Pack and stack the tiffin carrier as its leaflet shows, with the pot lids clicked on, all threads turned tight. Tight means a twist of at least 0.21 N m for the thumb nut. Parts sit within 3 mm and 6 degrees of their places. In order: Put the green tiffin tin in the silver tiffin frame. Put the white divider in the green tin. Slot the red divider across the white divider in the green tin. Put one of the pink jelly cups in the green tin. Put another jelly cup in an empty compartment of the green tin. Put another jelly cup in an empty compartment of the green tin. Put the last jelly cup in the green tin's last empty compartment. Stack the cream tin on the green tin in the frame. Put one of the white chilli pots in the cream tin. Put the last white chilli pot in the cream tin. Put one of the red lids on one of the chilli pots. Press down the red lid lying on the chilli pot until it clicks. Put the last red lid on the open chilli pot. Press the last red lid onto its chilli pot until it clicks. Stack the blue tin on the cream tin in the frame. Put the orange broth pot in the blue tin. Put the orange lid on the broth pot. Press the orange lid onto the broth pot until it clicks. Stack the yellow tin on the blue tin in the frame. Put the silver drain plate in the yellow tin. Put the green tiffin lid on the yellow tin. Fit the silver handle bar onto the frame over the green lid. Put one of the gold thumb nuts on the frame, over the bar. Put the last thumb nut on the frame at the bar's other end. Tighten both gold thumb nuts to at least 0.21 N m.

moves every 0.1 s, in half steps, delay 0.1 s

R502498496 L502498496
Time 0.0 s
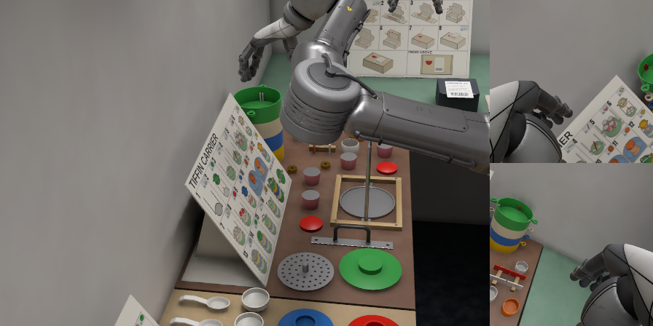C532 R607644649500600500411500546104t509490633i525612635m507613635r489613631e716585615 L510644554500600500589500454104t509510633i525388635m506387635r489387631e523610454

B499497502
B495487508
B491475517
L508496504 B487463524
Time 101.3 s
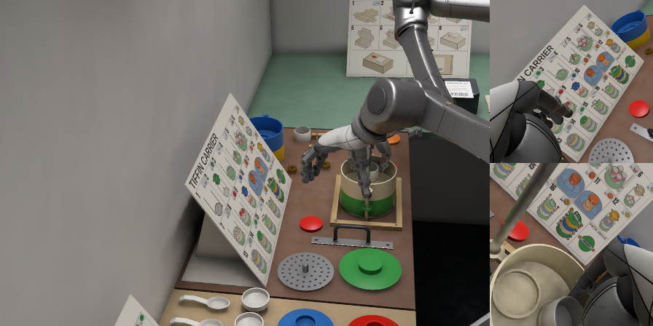C532 R565720575503599514402500519030t513517634i516578636m507549568r488547560e605636645 L537677499500600500580500440104t509510633i525388635m506387635r489387631e610625411

R503496503t500499500i500501500
R503482503
R501466502t499497500i500503500
R500452503500502500500t499494500i500508500m500499504r500499503e504466502
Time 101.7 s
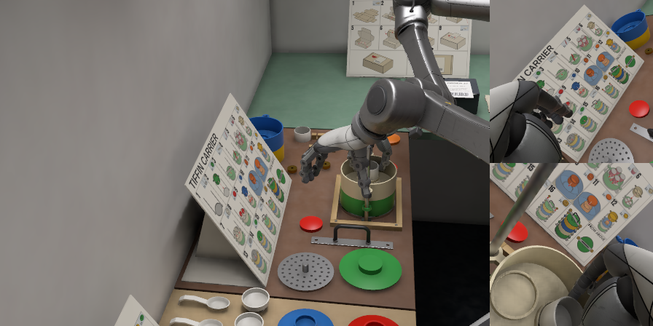C532 R565717575503599514402500519033t513515634i516580636m507549568r488547560e605634646 L537677499500600500580500440104t509510633i525388635m506387635r489387631e610625411

R495446507498504501500t499492500i500512500m500499506r501497506e507458505
R475452520497508500500i500511500m500500506r501497507
R452462539494512499500t500497500m500500507r500498507
R439474558491516502500t500501500m500500506
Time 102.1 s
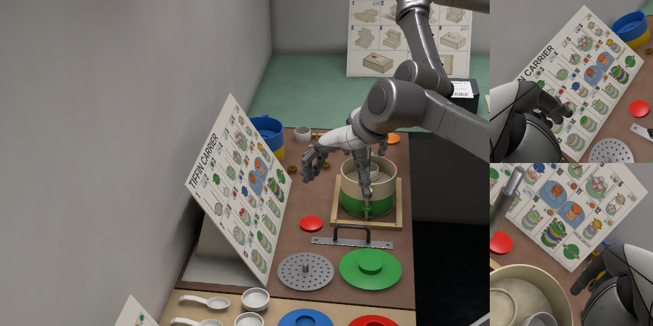C532 R559707579503599511403500525047t511507634i516593636m507548575r489543568e608626649 L537677499500600500580500440104t509510633i525388635m506387635r489387631e610625411

R437484575491522505500m500499505r500500503
R443494585491524505500t500501500r500500502e525504539
R451500592491526505500e527508542
R459506595489528506500m500500501e527512540
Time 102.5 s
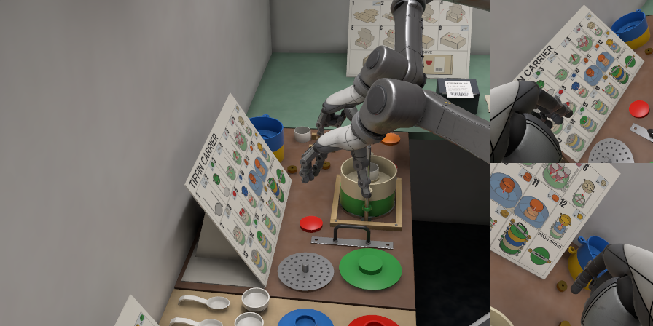C532 R547706597502600504409500541045t512509634i516593636m507547580r489543571e614627658 L537677499500600500580500440104t509510633i525388635m506387635r489387631e610625411

R465510596489528506500
R469514598491526508500
R473518600491524508500
R476524600492522506500e528520534
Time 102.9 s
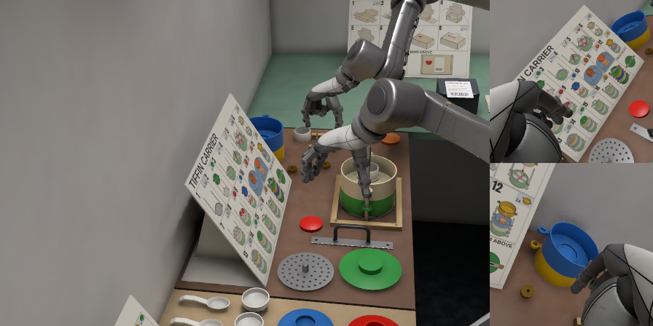C532 R540708614499600497418500557045t512509634i516593636m507547580r489543571e619630664 L537677499500600500580500440104t509510633i525388635m506387635r489387631e610625411

R479526597495520507500
R481528596497514505500
R482532595498508504500
R484536594e518524519
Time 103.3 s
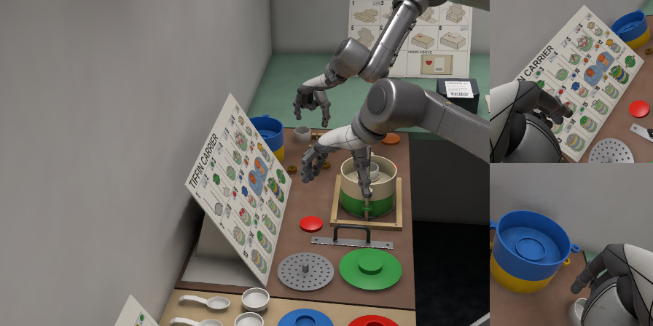C532 R534716638495600494425500567045t512509634i516593636m507547580r489543571e626635673 L537677499500600500580500440104t509510633i525388635m506387635r489387631e610625411

R483540589e514520514
R484540578
R488540561
R495534535
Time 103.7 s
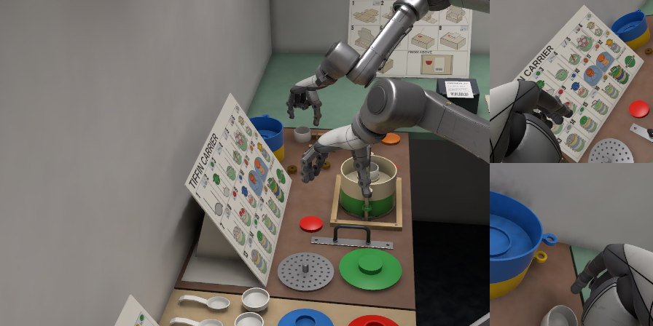C532 R531724653495600494426500567045t512509634i516593636m507547580r489543571e629639675 L537677499500600500580500440104t509510633i525388635m506387635r489387631e610625411

R499528511
R500516500
hold
hold
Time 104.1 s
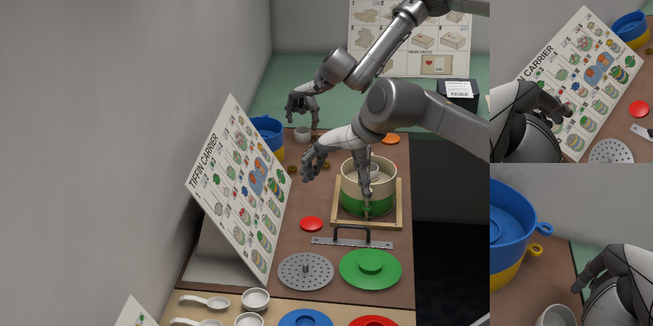C532 R530729656494600494426500567045t512509634i516593636m507547580r489543571e629643676 L537677499500600500580500440104t509510633i525388635m506387635r489387631e610625411

hold
R503498500
R503500500i500499500
R503510500t501503500i500496500
R503520500
R503522500i500496500
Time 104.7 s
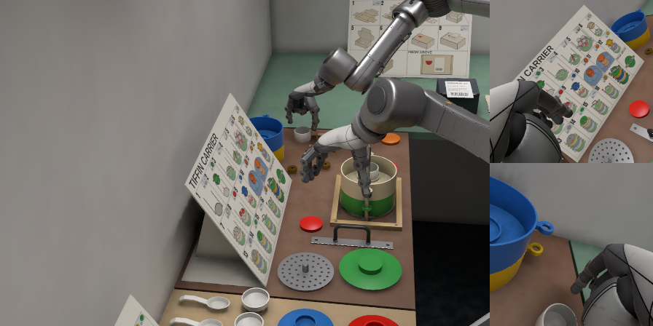C532 R530731656494600494426500567043t512510634i516591636m507547580r489543571e629645675 L537677499500600500580500440104t509510633i525388635m506387635r489387631e610625411

R502520499t500502500i500496500
R502516499t500502500i500495500
R503510500i500495500
Rt500502500i500495500
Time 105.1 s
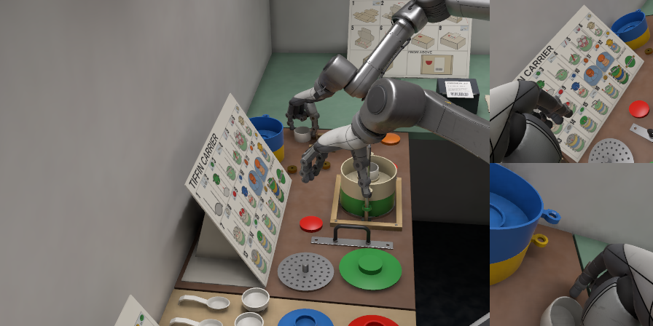C532 R530735656494600494426500567038t512512634i516586636m507547580r489543571e628648675 L537677499500600500580500440104t509510633i525388635m506387635r489387631e610625411

Rt500502500i500495500
Rt501502500i500495500
Rt501502500i500494500
Rt501503500i500494500
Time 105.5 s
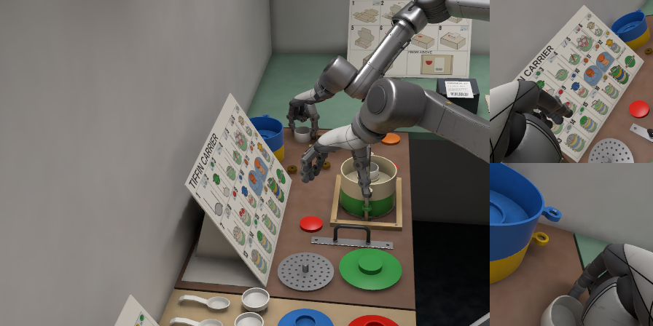C532 R530735656494600494426500567033t513514634i516580636m507547580r489543571e628648675 L537677499500600500580500440104t509510633i525388635m506387635r489387631e610625411

Rt501504500i500494500
Rt500503500i500496499
Rt501508499i501492498m500500497r500500498
R502486499t501513498i502487497r500500497
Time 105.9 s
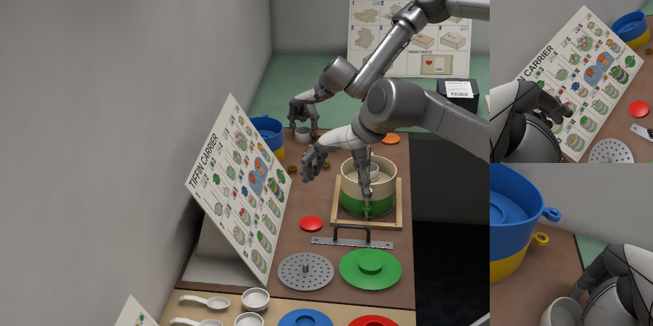C532 R530735656494600494426500567031t513515634i516577636m507547580r489543571e628648675 L537677499500600500580500440104t509510633i525388635m506387635r489387631e610625411

R501472494t500514498i501488497m500500496r500500497e493480495
R495458475t501515498i501486497m500500497r500500497
R492452452t501514498m500500497r500500497
R492448427499496498500t501514498m500500497r500500497
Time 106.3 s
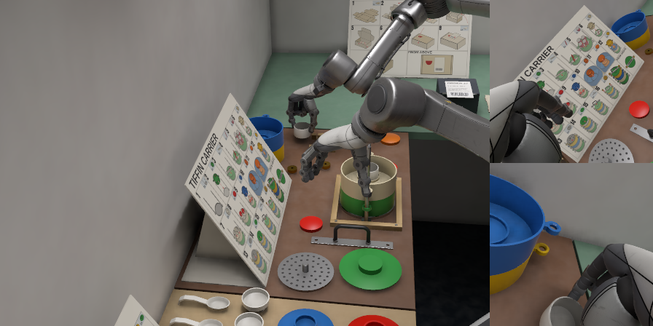C532 R530729652494600494426500567030t513516634i516577635m507547576r489543567e628644674 L537677499500600500580500440104t509510633i525388635m506387635r489387631e610625411

R493446413499492498500t501514498m500500497r500501497e472472472 Le494504505
R501446403500488500500t501514498m500500497r500501497e472472472
R511450403500484500500t501514498m500500497r500501497e477474475
R518456402500482500500t501514498m500500497r500501497e480474475
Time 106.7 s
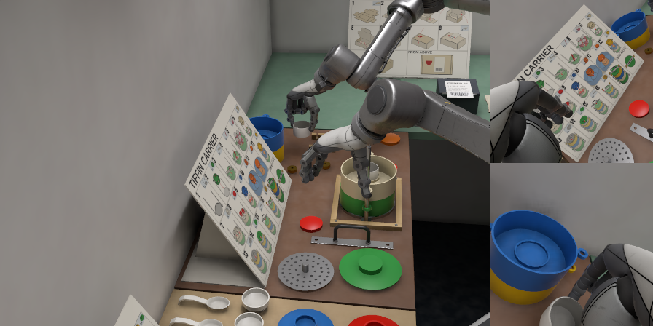C532 R529716631494600493420500560030t513516634i516577635m507547571r489544563e622636669 L537677499500600500580500440104t509510633i525388635m506387635r489387631e610625411

R524462403499480498500t501514498m500500497
R529462403499478498500t501514498m500501498r500501498
R535464404500478500500t501514498m500501498r500502499
R541472405500478500500t500514498m500501499
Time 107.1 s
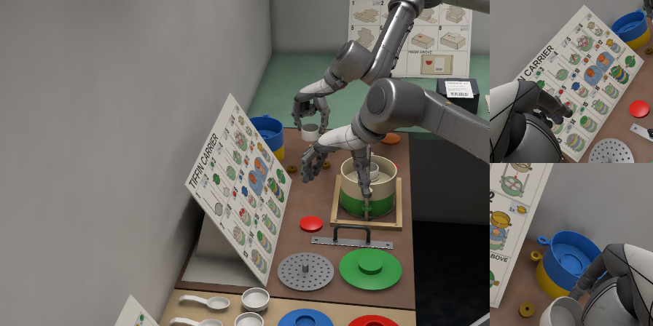C532 R534709610495600492412500547030t513516634i516577635m507548568r489546560e619632665 L537677499500600500580500440104t509510633i525388635m506387635r489387631e610626411

R543476405499478498500t500514498e480484475
R548482407499478498500t500514498e478486474
R552486406499478498500t500514498e476492468
R556494407499480498500t500514498e477498469
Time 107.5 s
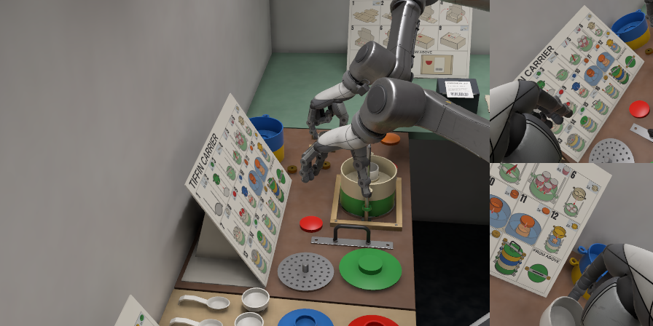C532 R544705589497600492405500532030t513516634i516577635m507548568r489547560e614630659 L537677499500600500580500440104t509510633i525388635m506387635r489387631e610625411

R556498407500482500500t500514498e473502460
R559504411500484500500t500514498
R560512415499486498500t500514498
R553522426t500514498
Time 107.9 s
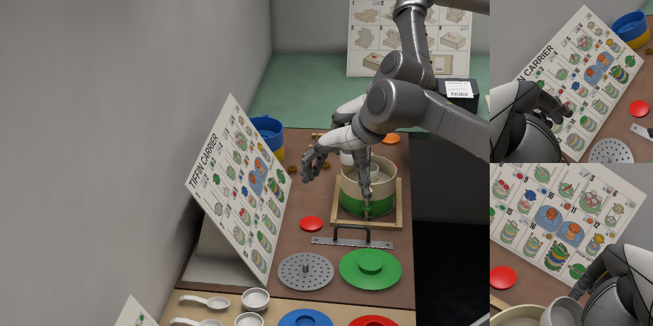C532 R556706569498600492402500521030t513516634i516577635m507548568r489547560e608631651 L537677499500600500580500440104t509510633i525388635m506387635r489387631e610625411

R544530440t500514498
R528534464t500514498e482526471
R513530487t500514498e490518482
R504516499t500514498e497516497
